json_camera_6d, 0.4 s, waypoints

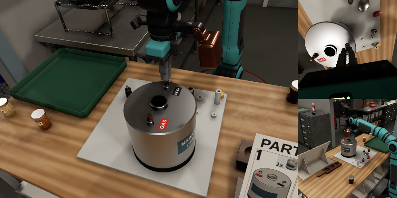R 47 -68 634, 11 71 70, 44 -66 61, 8. Base. Camera 652, -11 -71 -70
{"arm": {"position": [0.047, -0.068, 0.634], "rotation": [-0.893, -0.239, 0.382, 0.438, -0.662, 0.608], "gripper": 0.008}, "base": [0.000, 0.000, 0.000]}

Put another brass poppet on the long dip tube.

{"arm": {"position": [0.047, -0.060, 0.640], "rotation": [-0.892, -0.239, 0.382, 0.438, -0.662, 0.608], "gripper": 0.000}, "base": [0.000, 0.000, 0.000]}
